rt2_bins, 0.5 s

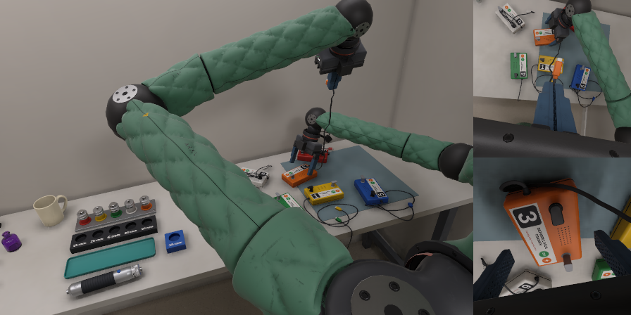R 965 -88 59, -9 33 -94, -97 -25 0, 102. L 704 -49 508, 45 -11 -88, -11 -99 7, 1. Camera -66 406 845, 82 -18 -54, -26 -96 -8

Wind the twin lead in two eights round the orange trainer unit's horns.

0 129 128 105 128 128 128 17 128 128 128 128 128 128 254
